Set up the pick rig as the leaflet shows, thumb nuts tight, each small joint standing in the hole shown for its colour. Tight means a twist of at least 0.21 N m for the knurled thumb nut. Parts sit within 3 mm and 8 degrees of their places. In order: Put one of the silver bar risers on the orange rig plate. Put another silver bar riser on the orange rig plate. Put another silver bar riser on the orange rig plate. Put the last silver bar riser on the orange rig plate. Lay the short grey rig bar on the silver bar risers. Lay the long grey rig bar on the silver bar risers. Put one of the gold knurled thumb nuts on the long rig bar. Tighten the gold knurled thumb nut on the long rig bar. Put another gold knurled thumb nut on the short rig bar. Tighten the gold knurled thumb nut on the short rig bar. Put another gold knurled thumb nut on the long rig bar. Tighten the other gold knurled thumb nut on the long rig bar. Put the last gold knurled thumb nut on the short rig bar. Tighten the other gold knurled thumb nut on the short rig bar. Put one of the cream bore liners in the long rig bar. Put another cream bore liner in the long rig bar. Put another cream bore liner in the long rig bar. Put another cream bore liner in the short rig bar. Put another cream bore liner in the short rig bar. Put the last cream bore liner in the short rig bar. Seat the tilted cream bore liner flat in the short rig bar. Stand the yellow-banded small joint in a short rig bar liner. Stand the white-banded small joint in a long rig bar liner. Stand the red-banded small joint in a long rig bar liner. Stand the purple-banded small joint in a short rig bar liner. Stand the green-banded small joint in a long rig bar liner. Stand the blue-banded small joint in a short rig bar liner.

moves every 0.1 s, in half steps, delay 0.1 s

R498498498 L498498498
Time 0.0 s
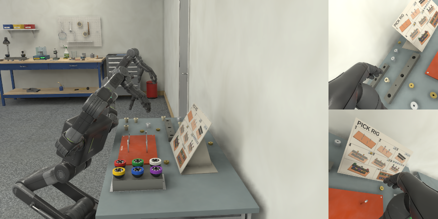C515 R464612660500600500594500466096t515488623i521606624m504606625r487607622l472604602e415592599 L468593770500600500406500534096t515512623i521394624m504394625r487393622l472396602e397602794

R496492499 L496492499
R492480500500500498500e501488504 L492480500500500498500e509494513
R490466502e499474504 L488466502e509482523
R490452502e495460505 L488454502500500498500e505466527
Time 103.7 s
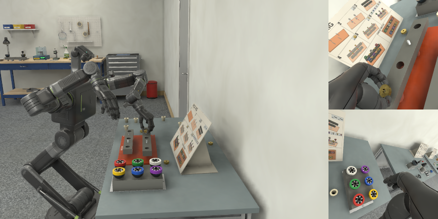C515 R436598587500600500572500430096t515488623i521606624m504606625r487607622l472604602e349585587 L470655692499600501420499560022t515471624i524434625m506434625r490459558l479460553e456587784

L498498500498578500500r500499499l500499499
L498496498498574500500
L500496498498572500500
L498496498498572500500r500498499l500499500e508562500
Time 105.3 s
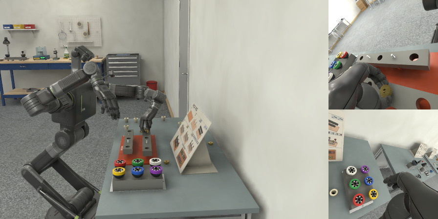C515 R436598587500600500572500430096t515488623i521606624m504606625r487607622l472604602e349585587 L471655692500600499567500574022t516471624i524434625m506435625r490457556l478458551e458613778

hold
hold
L496496499502490500500t499492498i499503499m500503499
L495496497502472500500t500501500i500501500m500501500
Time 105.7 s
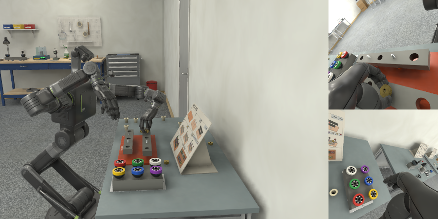C515 R436598587500600500572500430096t515488623i521606624m504606625r487607622l472604602e349585587 L471655692500600500565500576023t516472624i524434625m506435625r490457556l478458551e458612778

L496496499502440500500i500499500m500499500
L496498501500410502500t500500499i500498500m500498500e495474566
L496498503500404502500t501500500i500497500m500496500
L495496503498410500500t501501500i500496500m500496500
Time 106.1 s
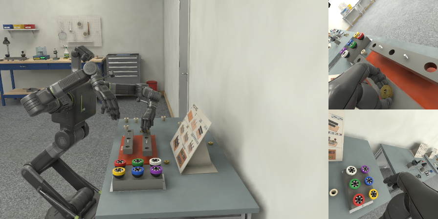C515 R436598587500600500572500430096t515488623i521606624m504606625r487607622l472604602e349586587 L471655692500600501517499599028t515475624i524432625m506433625r490457556l478458551e457608789

L496498503498416500500t501501500i500498500e495460527
L496498503500418500500e498478511
L498498502500416500500t500501500m500499500r500501502l500501501
L498498500500412500500r500503503l501502503e504504481
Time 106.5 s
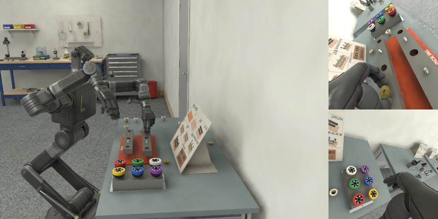C515 R436598587500600500572500430096t515488623i521606624m504606625r487607622l472604602e349586587 L470655692499600501459499591031t516476624i524430625m506430625r490457556l478458551e457603793

L498498502500404500500t499501500i500499500r500504505l501502506
L498498500500398500500r500501506l500501504
L500498502500390498500r500500505l500500502e510494416
L500498502502386500500r500500502l500500502
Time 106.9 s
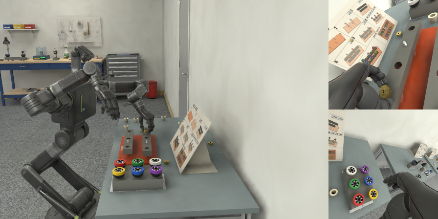C515 R436598587500600500572500430096t515488623i521606624m504606625r487607622l472604602e349585587 L470655691499600499414499551033t515477624i524429625m506430625r490460562l478460556e458604786

L500498502502382500500r500500502e501500390
L496500503502384500500r500500502e494476387
L496500503502384500500l500500501e484442389
L499498504502382502500e474428391
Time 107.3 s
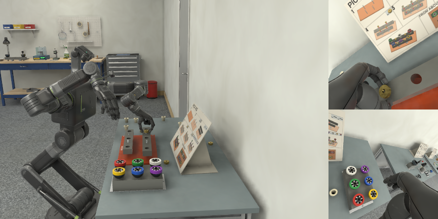C515 R436599587500600500572500430096t515488623i521606624m504606625r487607622l472604602e350586587 L470655691500600499407499462033t515477624i524429625m506430625r490460565l478460558e458599760

L499494504502382502500r500500501l501500501e466432399
L498496502502388502500t500497500i500502500m501503500l501501501
L498494502502410500500t500495500i500503500m501505500
L497500505500440502500i500503500
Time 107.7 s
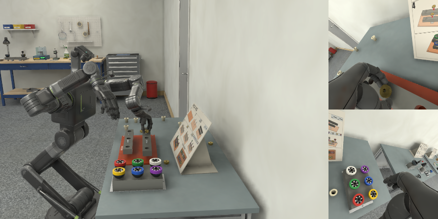C515 R435598587500600500572500430096t515488623i521606624m504606625r487607622l472604602e349585587 L471655691500600500460500408029t515475624i524431625m507431625r490460566l479461559e453593744

L499498504500478500500t500496500i500504500m500499500
L498498502500518500500t500496500
L498498500500564500500t500501500i500504501
L498498502500598500500t500497499i499501500m500503499
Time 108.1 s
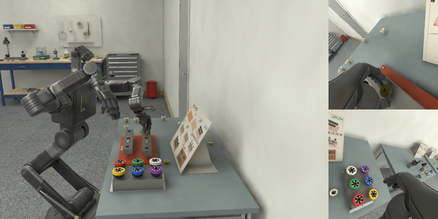C515 R436598587500600500572500430096t515488623i521606624m504606625r487607622l472604602e349585587 L471655691500600500452500412026t516472625i524433626m507430625r490460566l479461559e453592746

L499498504500614500500t500491497i499505498m499507498r500500498l500499498e515466566
L499496504500616500500t501483495i498507497m499510497r500500497l501500497
L498496502500616500500i499507498l501500497
L498496502498614500500m500507498r500500497l501500498e511486596
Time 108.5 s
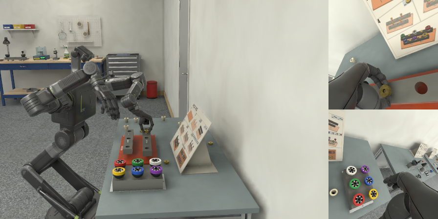C515 R436598587500600500572500430096t515488623i521606624m504606625r487607622l472604602e349585587 L470655692500600501403500475022t516471624i523434625m506434625r490460564l479461557e456587762

L498496502498614500500r500500497l500500498
L498496502498614500500r500500497l500500498e499496600
L500496500498612500500r500500497l500500498
L500496500498606500500
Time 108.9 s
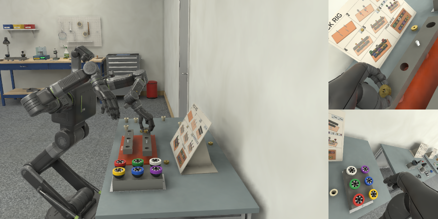C515 R436598587500600500572500430096t515488623i521606624m504606625r487607622l472604602e349585587 L470655692499600501416499554022t516471624i524434625m506434625r490460560l479461554e456586782

L500498500498592500500t499484495r500499497l500499498
L500496500498582500500
L500496500498576500500
L500496500498572500500r499499499l500499499
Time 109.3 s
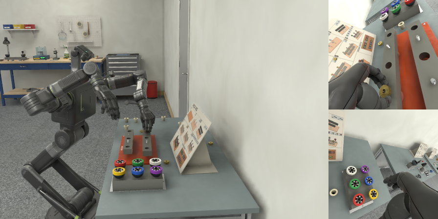C515 R436598587500600500572500430096t515488623i521606624m504606625r487607622l472604602e349585587 L470655692500600501462499592022t515471624i524435625m506434625r491460558l479460552e456589791

L500496500498572500500e507550505
L500496498498572500500e509576496
L500496498498580500500i499505499r500499499l500499499e510598478
L500496498500592500500e509600451
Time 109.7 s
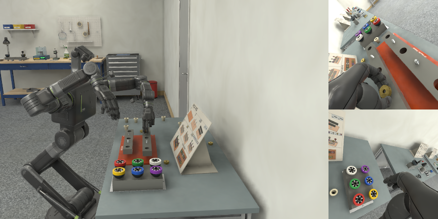C515 R436598587500600500572500430096t515488623i521606624m504606625r487607622l472604602e349585587 L470655692500600501513499599022t516472624i524435625m506435625r490459557l478459552e457603790

L498496500500596502500
L498496498500580502500r500498499
L498496498500552502500t499490498i500503499m500504499r500499500
L496496499500516500500t500498500i500501500m500501500r500501500
